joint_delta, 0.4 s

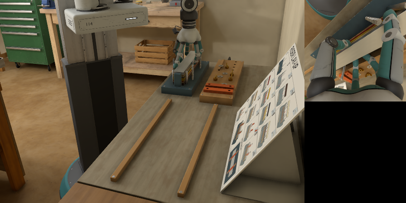R joints -59 34 125 0 21 15, 273 355 59, 0 0 -100, 72 70 0, 47, tips 0 -33 146, 95 -34 142, 17 26 146, -17 25 146, -96 -34 142. Torso joints 815. Camera 1382 -328 491, -82 37 -44, 43 90 -5

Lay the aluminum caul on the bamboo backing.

R500500500500500500519t500491500i513498491m508509500r491508500l493500495
